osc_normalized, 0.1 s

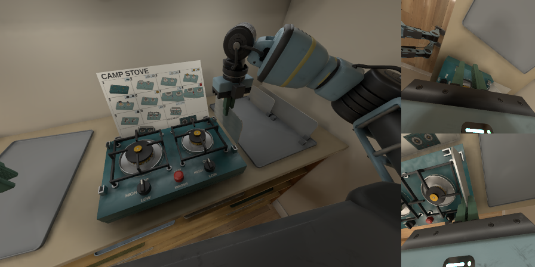R 531 -193 184, -1 1 -100, 14 -99 -1, 3. L 370 329 222, 0 0 -100, 92 38 0, 18. Base. Head -13 46. Camera 175 -17 471, 68 -15 -72, -22 -98 0

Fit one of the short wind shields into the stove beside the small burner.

[0.000, 0.002, -0.002, 0.000, 0.000, 0.000, 1.00, 0.000, 0.000, 0.000, 0.000, 0.000, 0.000, 0.68, 0.000, 0.000, 0.000, 0.000, 0.000]
